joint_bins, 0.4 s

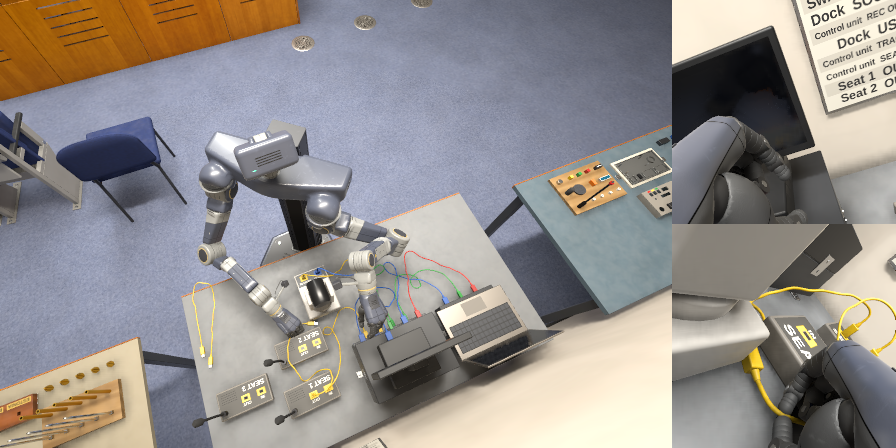R joints 0 44 -69 77 41 -42 -8, 447 207 3, 18 23 -96, 29 92 27, 0, tips 17 36 107, 19 52 109, 6 42 73, -10 40 66, -21 39 60. L joints 94 72 -48 121 51 -89 56, 411 470 316, 47 2 -88, -61 -72 -34, 16, tips 15 -25 124, 16 -69 125, 6 -43 74, -10 -40 66, -22 -39 59. Torso joints 549. Base. Camera 594 429 1477, -40 -14 -90, -32 95 0

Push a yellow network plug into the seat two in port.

128 128 128 128 128 128 128 1 129 129 127 128 127 127 128 127 124 128 128 125 129 128 125 128 128 128 128 128 128 128 45 128 128 128 128 128 128 128 128 128 128 128 128 128 128 128 128 128 128 128
